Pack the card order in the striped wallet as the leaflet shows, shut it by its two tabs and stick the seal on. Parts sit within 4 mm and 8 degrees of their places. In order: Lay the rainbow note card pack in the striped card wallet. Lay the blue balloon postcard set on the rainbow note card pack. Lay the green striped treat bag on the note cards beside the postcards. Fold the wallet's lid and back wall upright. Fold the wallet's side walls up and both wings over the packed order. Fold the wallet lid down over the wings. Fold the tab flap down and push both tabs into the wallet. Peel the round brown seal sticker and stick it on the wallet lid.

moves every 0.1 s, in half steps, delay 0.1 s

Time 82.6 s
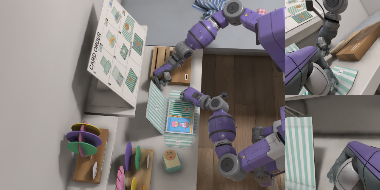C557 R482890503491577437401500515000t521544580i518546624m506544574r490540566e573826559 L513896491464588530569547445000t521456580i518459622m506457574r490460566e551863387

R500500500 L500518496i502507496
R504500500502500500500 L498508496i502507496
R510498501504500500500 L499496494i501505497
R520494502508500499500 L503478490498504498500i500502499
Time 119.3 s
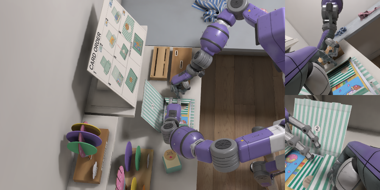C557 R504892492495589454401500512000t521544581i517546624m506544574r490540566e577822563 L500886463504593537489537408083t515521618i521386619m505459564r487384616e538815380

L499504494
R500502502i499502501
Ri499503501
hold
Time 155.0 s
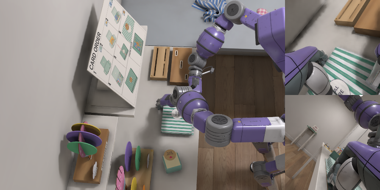C557 R521896479479578441497439421000t521544581i517549625m506544574r490540566e575828561 L496892474516598489579480443088t516494625i518389620m504394621r487388619e535809402

R492496503i498508501 L512512499505502505500t500491500i502519506m500505503r500505502
L512514499505502507500t500490501i502526508m500513503r500506501e501496492
L512516499t500493503i503521508m500510503r500510500e501494496
L512516497502504504500t500499502i503517506m500506502r500509500e500502496
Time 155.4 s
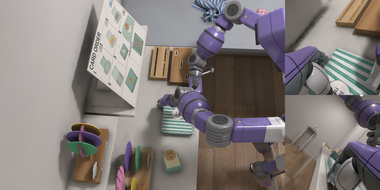C557 R522896479480578441497439421000t521544580i517549625m506544574r490540566e575828561 L496892474513599491580484443087t515496625i518391622m504398624r487395622e535808401

Lt500503501i503513505m500503501
Lt500507499i503511504m500501500
Li502509503
R491496505 Lt498512497i502501500m501494498r500494498
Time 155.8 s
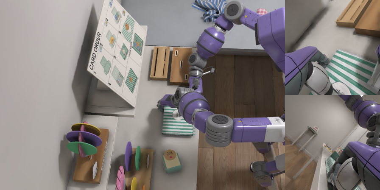C557 R522896479480578440497439421000t521544580i517550625m506544574r490540566e575828561 L496892473512599491581485443087t515498627i517392623m503400626r487403621e535807401

R495496505t499500500 L512514499t502522493i503493496m501489495r500486496
R498496502 L510512499t501527489i503487492m501479490r500476490
R502496502t500500501 L506508501t500522488i504488492
R508496501498502498500t501500500 L500504502i504490492m500489494r500488494
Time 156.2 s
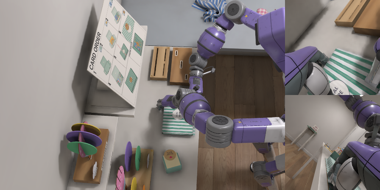C557 R522896479479578441497439421000t520544580i517551625m506544574r490540566e576828562 L497894473512599491580486442096t516522619i518383619m504384619r487384615e535808400

R512494499497502494500i498504501 L498498500t497504497i503492492
R512492499499502494500i500498499 L498496500t500500499i501499497
R510488499499504494500i501496499 L498494500i500502501
R508484499499504492500i501495499 L496494500
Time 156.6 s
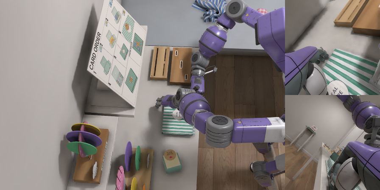C557 R525894479481578441493438421000t521544580i517552626m506544574r490540566e577828563 L497893474512599491580485441096t514530613i521376612m504377615r487377611e535808400

R506480499499504490500 L496490500
R504482500499504492500 L498484498
R500482500i500499500 L502476498
R496474502 L505462489502500504500
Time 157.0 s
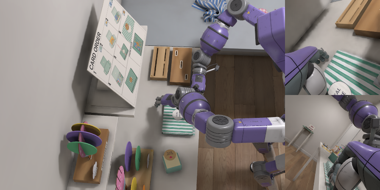C557 R526891479483579441487438422000t521544580i517549625m506544574r490540566e579825564 L496891473512599491580486441096t515529613i521378614m504377615r487377611e535807400

R491462509502500498500 L507450475507500509500
R479460523507504495500 L514450450512500517500e519462427
R462462537513506492500e502456502 L519458429517500522500
R455466544517508492500e498464498 L525464422519500524500
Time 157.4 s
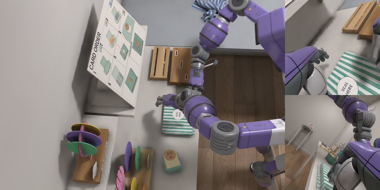C557 R522883483484581444484442420000t521544580i517547624m506544574r490540566e580819565 L498881466502600498580497441096t515529613i521378614m504377615r487377611e537801390

R455472542517508492500e496472497 L525468424519500524500
R460476537513508492500e500480498 L522470433517500522500
R469478530511506495500e500484498 L517472443514500518500
R477486523507504495500e500488498 L513480458510500513500
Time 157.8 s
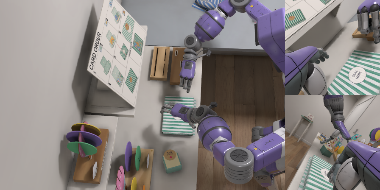C557 R513877492486588455476453415000t521544580i517547624m506544574r490540566e579812565 L503872450483598513579522442096t515529613i521378614m504377615r487377611e549803361

R485494512504502498500e498500498 L509492475505500507500
R493496505502500500500 L503496490502500504500
hold
hold
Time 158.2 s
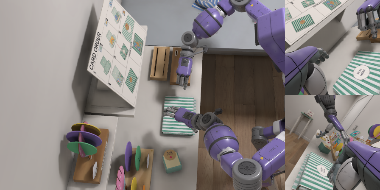C557 R511876494487589457475455414000t521544580i517547624m506544574r490540566e579812565 L504871446479597516578526443096t515529613i521378614m504377615r487377611e552805356

hold
R500502500500504498500 L500502500500504500500
R500504502498510498500 L498502502500506500500
R500506502496518497500 L498504502502512500500
R499508504494524497500 L499506504502516502500
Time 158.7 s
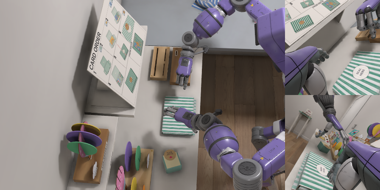C557 R511876494486589457471455416000t521544580i517547624m506544574r490540566e580812565 L504872446479597516576526441096t515529613i521378614m504377615r487377611e553805356

R497510504493530495500 L497508504504522501500
R499510504493532493500 L497510506504526501500
R499512504491534493500 L497510506506528503500
R497510504491534495500 L499512506506528501500
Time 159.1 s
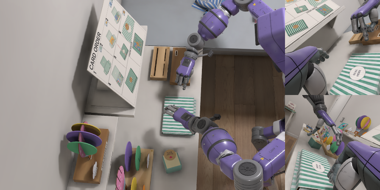C557 R510878495480587456450452428000t521544580i517547624m506544574r490540566e586816569 L503873448482596522564529429096t515529613i521378614m504377615r487377611e553805356

R497512504491534495500 L497512506504528501500
R499512504491534495500 L495510507504528501500
R499512504491534493500 L497510506506528501500
R497510504493534493500 L497510506506528503500
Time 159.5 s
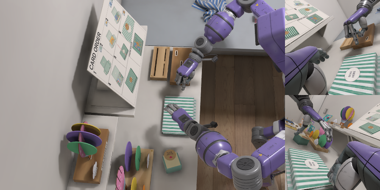C557 R509881496474586456434451443000t521544580i517547624m506544574r490540566e590821572 L503876449485595529550532419096t515529613i521378614m504377615r487377611e552802359

R496512502493534495500 L497510506504528503500
R499512504491534495500 L497510506504526501500
R499512504491534495500 L495510509504528501500e481502528
R497510504493534495500 L497512508504528501500e481514525
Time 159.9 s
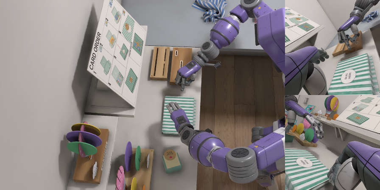C557 R508883497467585459420452465000t521544580i517547624m506544574r490540566e596831573 L502878451490593535531537412096t515529613i521378614m504377615r487377611e548798365

R496510502493534495500 L497512506504528501500e484520518
R496510502491534495500 L497510506506528501500e484524518
R496510502491534493500 L497512506506526501500e486528516
R496510502491534493500 L495510509504526501500e484532518
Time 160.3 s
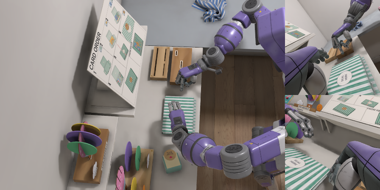C557 R508885498461584463412454490000t521544580i517547624m506544574r490540566e598838572 L502880453497592540511540409096t515529613i521378614m504377615r487377611e544802370

R498512502493534495500 L497510506504524501500e486532516
R498512502493534495500e491520493 L497510506504522501500e488534516
R498516500494528497500e490532481 L497518508504516501500e491540509
R498522496496524500500e493540479 L499526510506508501500e495544505
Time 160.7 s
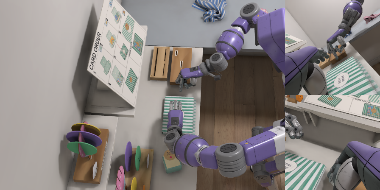C557 R507888499455584469411459518000t521544580i517547624m506544574r490540566e595846568 L501882455504590543492544410096t515529613i521378614m504377615r487377611e541811374

R499534494499516506500e495542478 L501530510506504499500e498544500
R499536490499510512500e500538480 L501526510e500540500
R501528488501504510500 L501518510502500500500
R501514488 L499508510
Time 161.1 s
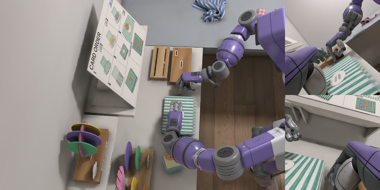C557 R506894498449581473415456528000t521544580i517547624m506544574r490540566e595852565 L501888457506589546489546412096t515529613i521378614m504377615r487377611e540818374

R499506488 L501504510
R499502490 L501502510
R499500492 L501500510t500499501
R499500492 L501500510
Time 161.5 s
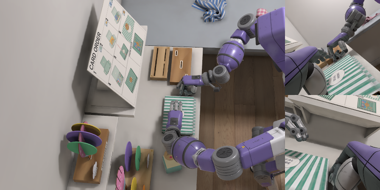C557 R506896496447581474416454528000t521544580i517547624m506544574r490540566e594855563 L501889459505588546490547412096t515530612i521378614m504377615r487377611e540820375

R499500492 L501500510
L501500508
R499500494i500501500 L501500506t499497501
hold
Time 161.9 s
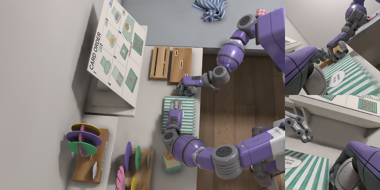C557 R506896495447581474416454528000t521544580i517547624m506544574r490540566e594855562 L501889460505589546490546412096t515531612i521378614m504377615r487377611e540820376

Ri500502500 Lt499496502
hold
Ri499503501
hold
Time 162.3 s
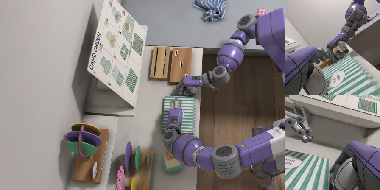C557 R506896495447581474416454528000t521544580i517547624m506544574r490540566e593855562 L502889460505589546490546412096t515532611i521378614m504377615r487377611e540819376

Lt499496502
R500500498 L500500500
R500500504 L501500494502498500500t500497502
R501500508i500499500 L501502490
